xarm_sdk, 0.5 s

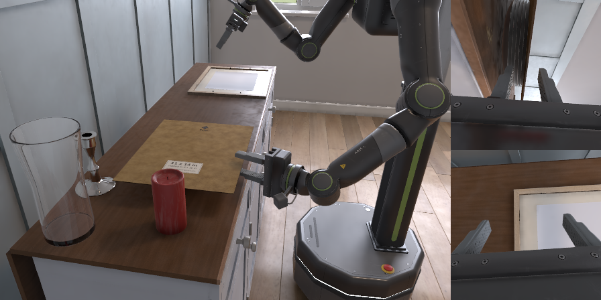R 607 -151 1021, 54 6 -84, 1 -100 -6, 110. L 468 516 872, 92 -40 0, 0 0 100, 37. Camera 403 1308 1329, 11 -88 -47, -99 -13 0
right.set_servo_cartesian([607.5, -151.0, 1021.0, -176.1, -32.7, -1.3])
right.set_gripper_position(850)
left.set_servo_cartesian([468.1, 515.6, 872.5, 90.1, 0.1, 66.5])
left.set_gripper_position(286)

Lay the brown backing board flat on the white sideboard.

right.set_servo_cartesian([606.9, -150.5, 1021.4, -176.0, -32.7, -1.3])
left.set_servo_cartesian([473.1, 513.3, 872.4, 90.2, 0.1, 66.5])
left.set_gripper_position(0)
